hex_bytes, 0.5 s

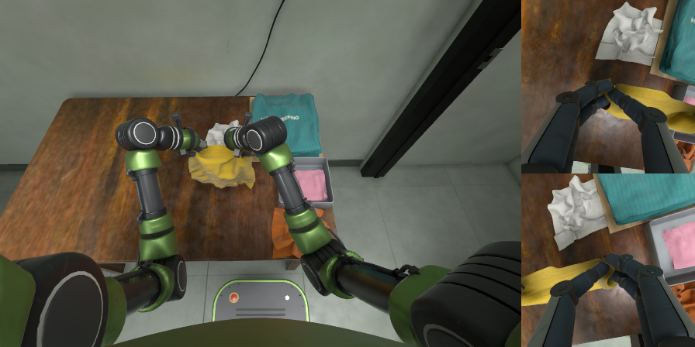R -57 632 450, 0 92 39, 98 8 -19, 0, tips 0 -7 145, 12 5 147, -12 3 147. L -214 633 450, 0 92 39, 98 -8 18, 0, tips 0 9 146, 12 -4 147, -12 -4 147. Base. Head 0 60. Camera 859, 0 87 50, 100 0 0

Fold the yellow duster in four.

59288490D7EE78A7CEFFF80080080080080080080080080059478890381C798827FFF800800800800800800800800800800800800800800
